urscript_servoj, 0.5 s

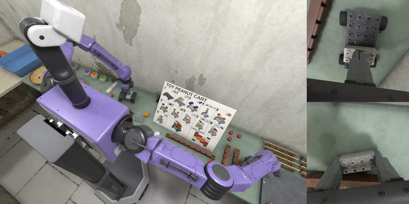R joints 126 92 27 60 -54 -78 -121, 327 -736 18, 1 0 -100, -95 -32 -1, 63. L joints 122 26 39 116 -60 -55 15, 419 125 67, 0 0 -100, 95 32 0, 0. Torso joints 759. Base. Camera -94 -416 896, 51 33 -79, 53 -85 0
servoj([2.1943, 1.6059, 0.4760, 1.0403, -0.9492, -1.3603, -2.1147]) # right
rq_move(85) # right
servoj([2.1234, 0.4493, 0.6772, 2.0282, -1.0506, -0.9648, 0.2624]) # left
rq_move(255) # left
set_torso([0.759])
set_base([0.000, 0.000, 0.0000])

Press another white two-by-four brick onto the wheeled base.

servoj([2.2280, 1.6480, 0.5396, 1.0666, -1.0115, -1.4446, -2.0618]) # right
rq_move(112) # right
servoj([2.1476, 0.4617, 0.6863, 2.0392, -1.0251, -0.9870, 0.2407]) # left
rq_move(241) # left
